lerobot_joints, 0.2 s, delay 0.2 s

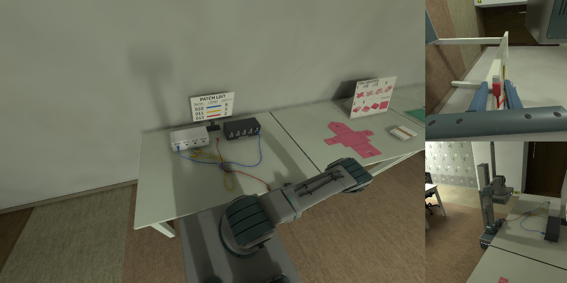R joints 86 82 7 84 18 92 97, 193 -289 7, 26 95 -16, -3 17 98, 28. Torso joints 555. Base. Camera -2 127 813, 63 -19 -76, -29 -96 0
{"j1.pos": 86.4, "j2.pos": 82.0, "j3.pos": 6.6, "j4.pos": 83.6, "j5.pos": 18.2, "j6.pos": 92.4, "j7.pos": 96.8, "grip.pos": 26, "t1.pos": 554.5, "forward.pos": 0.0, "left.pos": 0.0, "turn_left.pos": 0.0}

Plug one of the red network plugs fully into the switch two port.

{"j1.pos": 85.5, "j2.pos": 81.4, "j3.pos": 5.9, "j4.pos": 85.3, "j5.pos": 18.6, "j6.pos": 90.9, "j7.pos": 98.1, "grip.pos": 26, "t1.pos": 554.5, "forward.pos": 0.0, "left.pos": 0.0, "turn_left.pos": 0.0}
